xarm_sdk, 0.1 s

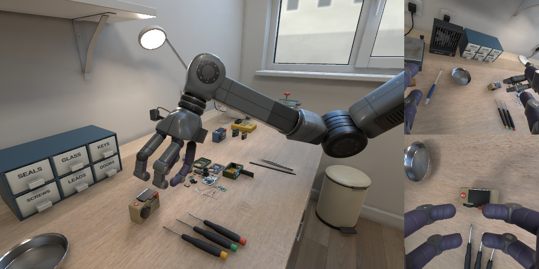R 608 154 83, 15 48 -86, 21 -87 -45, 32, tips 22 -29 157, 22 23 155, -22 23 155, -22 -23 155. L 488 501 322, 79 -39 -48, -20 -89 40, 151, tips 22 88 176, 22 -88 176, -22 -88 176, -22 88 176. Camera 307 416 356, 53 -76 -37, -82 -57 -1
right.set_servo_cartesian([607.6, 154.2, 83.5, -152.4, -13.2, 6.8])
right.set_gripper_position(182)
right.move_thumb(22.1, -28.8, 157.3)
right.move_index(22.1, 22.8, 154.8)
right.move_middle(-22.1, 22.8, 154.8)
right.move_ring(-22.1, -22.8, 154.8)
left.set_servo_cartesian([488.0, 500.9, 322.1, 139.8, -51.2, 21.0])
left.set_gripper_position(850)
left.move_thumb(22.1, 87.6, 175.9)
left.move_index(22.1, -87.7, 175.8)
left.move_middle(-22.1, -87.7, 175.8)
left.move_ring(-22.1, 87.7, 175.8)

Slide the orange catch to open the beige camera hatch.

right.set_servo_cartesian([607.7, 153.9, 83.7, -152.4, -13.3, 6.9])
right.set_gripper_position(176)
right.move_thumb(22.1, -25.8, 156.3)
right.move_index(22.1, 25.1, 155.6)
right.move_middle(-22.1, 25.1, 155.6)
right.move_ring(-22.1, -25.1, 155.7)
left.set_servo_cartesian([487.8, 501.1, 322.2, 139.8, -51.2, 21.0])
